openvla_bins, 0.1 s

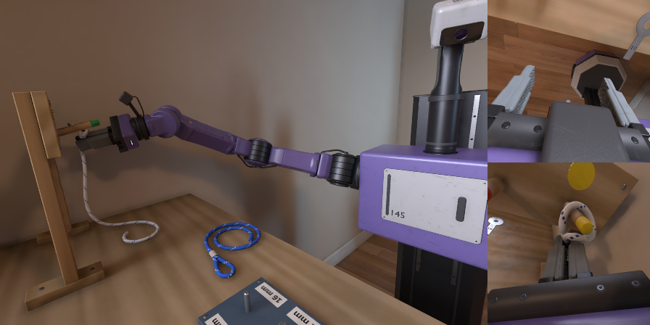R -400 -49 587, -90 31 -32, -44 -68 59, 8. L 434 82 77, 8 97 21, -65 -11 75, 94. Base. Camera 284, -8 -97 -21

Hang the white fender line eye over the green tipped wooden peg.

138 124 130 128 127 127 0 128 128 128 128 128 128 255 128 128 128
